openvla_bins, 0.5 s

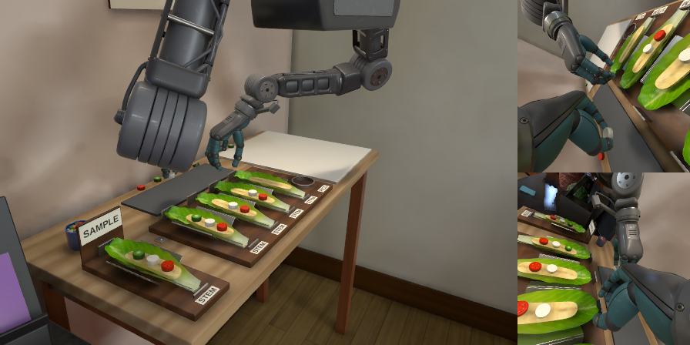R -86 -24 1088, -3 93 36, -89 14 -43, 30, tips 15 24 124, 23 69 125, 6 69 126, -10 40 66. L -224 -2 1039, -39 75 53, -50 31 -81, 9, tips 15 -30 124, 16 -63 126, 6 -44 68, -10 -41 60. Base. Camera 479, 2 -93 -37

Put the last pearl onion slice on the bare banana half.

124 93 217 127 166 142 80 128 128 128 128 128 128 128 128 128 128 128 128 220 120 152 122 131 119 0 128 128 128 128 128 128 128 128 128 128 128 128 128 128 128
